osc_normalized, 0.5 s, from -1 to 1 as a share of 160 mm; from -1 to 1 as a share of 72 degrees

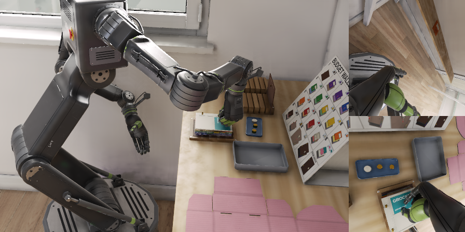R 381 -320 841, -21 64 -74, 7 -75 -66, 1, tips 15 35 124, 16 58 126, 6 44 74, -10 40 66, -22 39 59. L 175 -23 607, -40 -91 -8, -52 16 84, 96, tips 15 12 123, 21 -106 124, 4 -106 125, -13 -107 122, -28 -104 102. Base. Camera -337 -1427 1616, 37 78 -51, 91 -41 3

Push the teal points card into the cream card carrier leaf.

[0.005, 0.003, 0.074, 0.000, 0.000, 0.000, 0.87, 0.000, 0.000, 0.000, 0.000, 0.000, 0.000, 0.000, 0.000, 0.000, 0.000, 0.000, 0.000, 0.000, 0.000, 0.000, 0.002, 0.000, -0.001, 0.000, 0.000, 0.000, -1.00, 0.000, 0.000, 0.000, 0.000, 0.000, 0.000, 0.000, 0.000, 0.000, 0.000, 0.000, 0.000, 0.000, 0.000, 0.000, 0.000, 0.000, 0.000]
